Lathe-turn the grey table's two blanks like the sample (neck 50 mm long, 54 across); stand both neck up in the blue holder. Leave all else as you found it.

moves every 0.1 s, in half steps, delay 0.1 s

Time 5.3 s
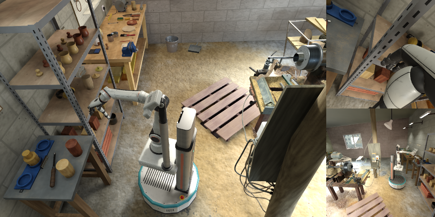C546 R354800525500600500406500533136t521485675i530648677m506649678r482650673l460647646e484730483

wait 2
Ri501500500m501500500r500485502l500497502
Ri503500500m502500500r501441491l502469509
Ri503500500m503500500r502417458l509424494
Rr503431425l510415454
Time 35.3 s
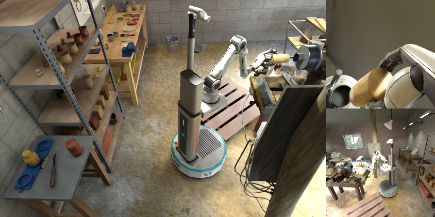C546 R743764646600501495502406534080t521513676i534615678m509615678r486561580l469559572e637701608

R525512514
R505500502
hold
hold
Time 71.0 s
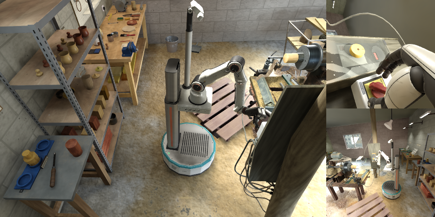C546 R665785469495500400567426497066t521523677i534610678m509610678r486558592l470556584e618706548

Rr500499502
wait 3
R497498504
R500498522499502503500
R504498547498502510500
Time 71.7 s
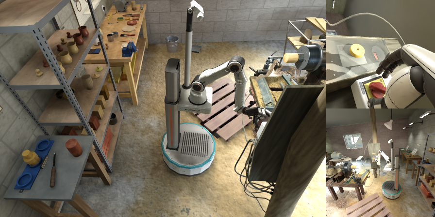C546 R665785471495500400567426496066t521523677i534610678m509610678r486557594l470556584e618705549

R513500556501504515500
R519500546502506517500
R526500525503510519500
R532498506505512520500
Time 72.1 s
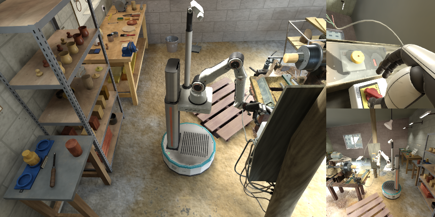C546 R669785481490500401576436492066t521523677i534610678m509610678r486557594l470556584e619703557

R534498496507510519500
R532498497508508521500
R532498497507508523500
R531496495508506525500
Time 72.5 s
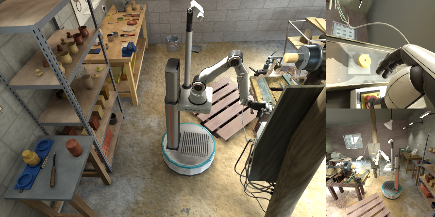C546 R676785480481502402585450483066t521523677i534610678m509610678r486557594l470556584e618701561

R531498495510502524500
R531496495511500526500
R531498495510500529500
R531498495508498529500
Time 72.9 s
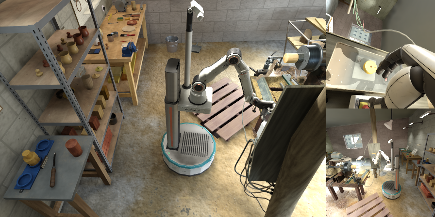C546 R683785479477503403593470477066t521523677i534610678m509610678r486557594l470556584e615699563

R529498496506494530500
R527498495507494532500
R527496495507492532500
R529496494506488535500
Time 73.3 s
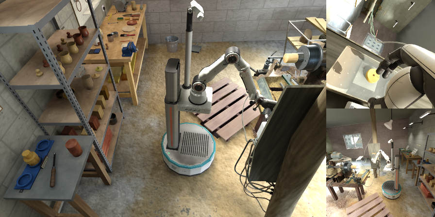C546 R691785478479502402598495479066t521523677i534610678m509610678r486557594l470556584e612696563

R527498495506488533500
R524498494506488533500
R522498491505486531500
R520498486503486528500
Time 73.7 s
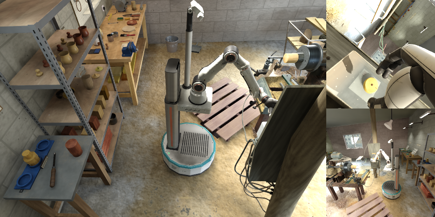C546 R696786477486500401597518486066t521523677i534610678m509610678r486557594l470556584e610695563

R512498476502488521500
R508498467501490515500
R501496457
R497496450501496502500
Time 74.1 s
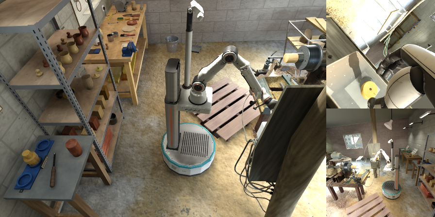C546 R700785470494499400594534494066t521523677i534610678m509610678r486557594l470556584e608694560

R494498454
R493498461
R496498479
R499498494
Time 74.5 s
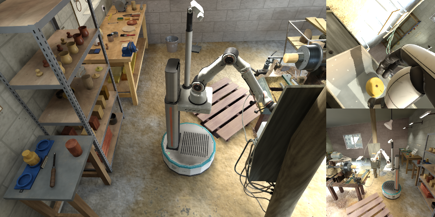C546 R700785462495499400594534495066t521523677i534610678m509610678r486557594l470556584e608695557

R498498501500500500500
hold
Rt500502500i500499500m500498500
R496498500t500505500i500495500m500495500
R494500501t500505500m500495500
R495500503503500501500t500505500i500495500m500495500
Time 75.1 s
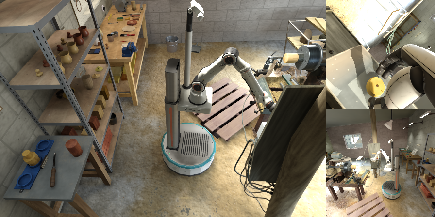C546 R699785462495499400594534495060t521526677i534607678m509607678r486557594l470556584e607695557

R496498502t500504500i500495500m500495500
R498496501500500500500t500504500i500495500m500495500
Rt500504500i500495500m500495500
Rt500504500i500495500m500495500
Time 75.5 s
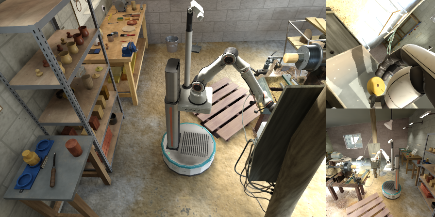C546 R699786462495500400594534495049t522530677i534601678m509601678r486557594l470556584e607694557

Rt500499500i500499500m500495500
R497498499500500487500t500503500i500499500m500499500
R496498500499500471500t501514497i499494498m500495497r500501498l501500498
R496498500498500465500t502526494i499488497m500490496r500500496l501500496
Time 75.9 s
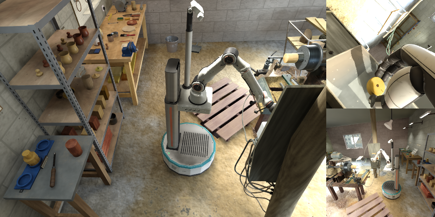C546 R699786462495501400596528495047t521531677i534599678m509598678r486557594l470556584e608695556

R497500499498500465500t503530492i498485496m499486495r500500496
R498500501496500466500t504528493r500500496l501501496
R499498503495500464500t505528493i498485497r500500496l501501496
R500498500497500463500r500501496
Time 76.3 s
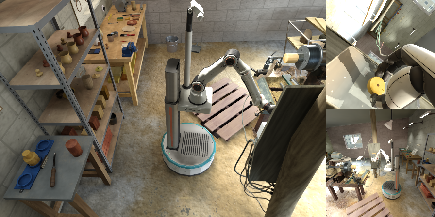C546 R699786462495501400600501495043t520533676i534598678m508597678r486557588l470556579e611698554

R500498500497500463500r500501496l500501497
R498500501495502464500r500501496l500501497
R500500500495502464500
R500498500497500463500t505529492r499501497l500501497
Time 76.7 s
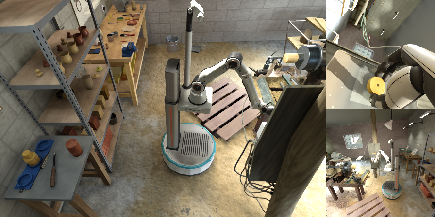C546 R699785462495501400597477495043t520533676i534598678m508597678r486558584l470558576e615702552

R498498501498500465500
R500500500496502466500r499502498
R500500500495502464500
R501500502495502464500
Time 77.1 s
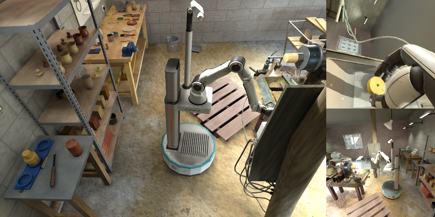C546 R699786462496501400588452495043t520533676i534598678m508596677r486559581l469559573e621707550

R501498502497502463500r500502499l500501499
R500498500497502463500
R500498500495502464500
R500498500495502464500
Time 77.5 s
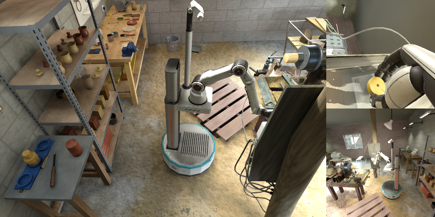C546 R699786462496501400569428496043t520533676i534598678m508596677r486561580l469560572e628716548

R501498502497502463500
R501498502497502463500
R500498500497502463500
R502498499497502463500
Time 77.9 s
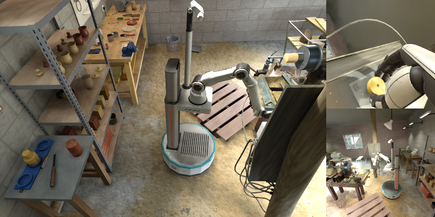C546 R699786462496501400547412497043t520533676i534598678m508596677r486561580l469560572e633723547

R501498502497502463500t507530492
R501498502497502463500
R502498499497502463500
R503498501497502463500
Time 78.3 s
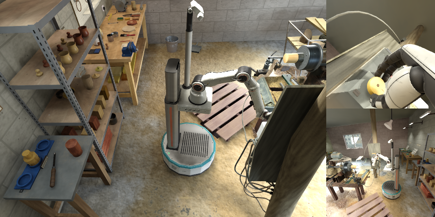C546 R699786462496501400521402499043t520533676i534598678m508596677r486561580l469560572e637731547

R501496502497502463500
R501496502499502476500
hold
hold
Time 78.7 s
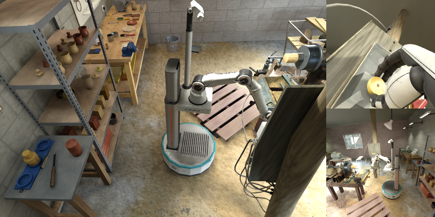C546 R699786462495500400501400500043t520533676i534598678m508596677r486561580l469560572e639735548

hold
hold
R498498501
hold
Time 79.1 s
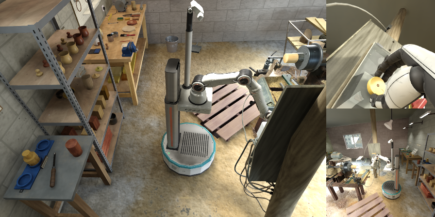C546 R699786462495500400501400500043t520533676i534598678m508596677r486561580l469560572e639735548

hold
hold
R498498501500500500500
hold
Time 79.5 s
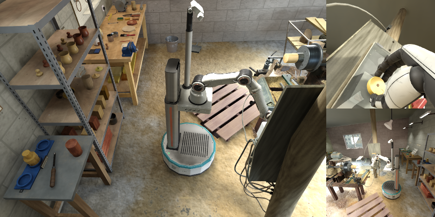C546 R698786462495500400501400500043t521533676i534598678m508596677r486561580l469560572e639735548

Ri497485496
hold
hold
Rt503515497i499492498m500494498
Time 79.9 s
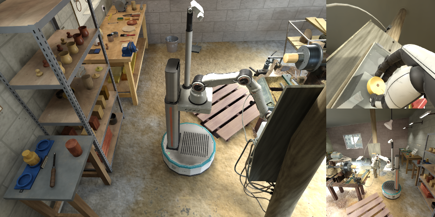C546 R698786462496500400501400500043t522533676i533598678m508596677r486561580l469560572e639735548

Rt499500500i501500500m501500500
Rt500499500i501501500m500501500
Rt500499500i500501500m500501500r501500500l499500500
Rt500499500i500502500m500502500
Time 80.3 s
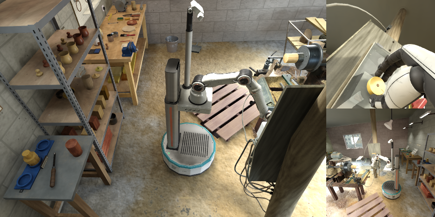C546 R698786462495500400501400500047t521531677i534600678m508598678r486561580l469560572e639735548

Rt500498500i500502500m500503500
Rt500496500i500505500m500507500r499499502l501500502
Ri500504500r499497509l502497505
Rt500499500m501503500r499499507l502497508
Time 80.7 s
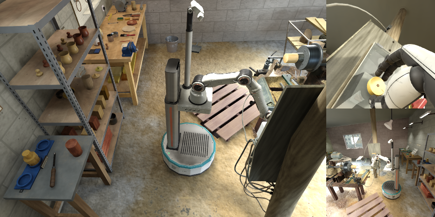C546 R699786462495500400501400500055t521528677i534604678m508603678r486560581l468560573e639735548

Rr500499504l501498504
Rr500500503l501497504
Rl501498504
R500498500499500507500r500500503
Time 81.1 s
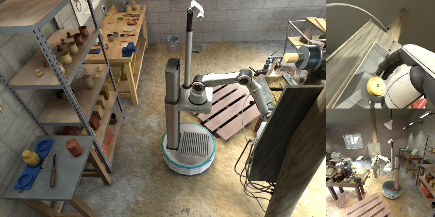C546 R699786462495500400501400500056t521527677i534605678m509605678r486559588l469556579e639735548

R504494500499502521500r500500503
R504494500501502529500l500501502
R500496500503500532500r500499502
R498498501503498537500r500499502
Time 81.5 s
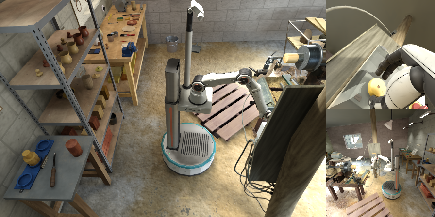C546 R700785462494499400514401500057t521527677i534605678m509605678r486558592l470555583e638733548

R498498501502498535500
R496498502502500535500t500501500
R496498502502500535500
R498498501502498535500
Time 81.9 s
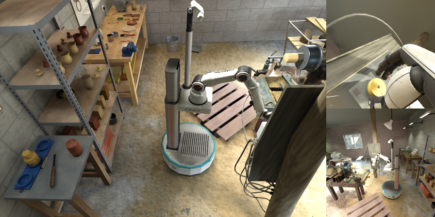C546 R700785462494499400543410498057t522527677i534605678m509605678r486557594l470556584e634724548

R498498501504498534500
R496498502504500534500
R496498502503500537500
R498498501502498535500t499502500
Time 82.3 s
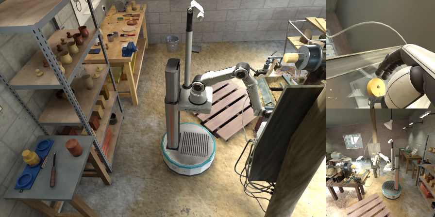C546 R700785462494499400563422497057t522527677i534605678m509605678r486557594l470556584e630719548

R498498501504498534500
R498498501504498534500
R496496502504498534500
R496496500504498534500
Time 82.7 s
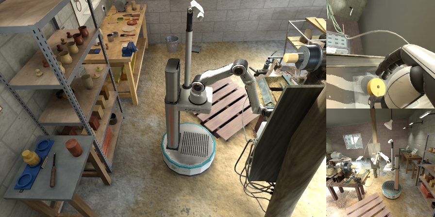C546 R700786462494499400583445496056t522527677i534605678m509605678r486557594l470556584e624710550

R497496499504500534500t499502499
R498496501504500534500
R498498501504498534500
R498496501504498534500
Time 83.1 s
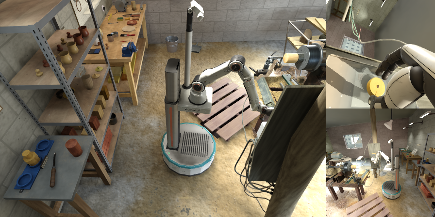C546 R700785462494499400594466495056t522528676i533605678m509605678r486557594l470556584e619705551

R498496501504500534500
R498498501504500534500t499501500
R498498501505498536500
R496496502503498528500
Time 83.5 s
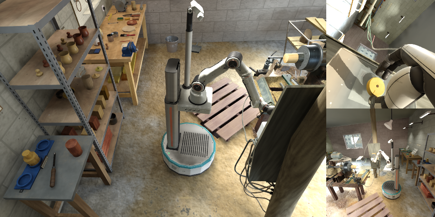C546 R700785462494499400600492494056t522528676i533605678m509605678r486557594l470556584e614700553

hold
R498500501
Rt501500500
hold
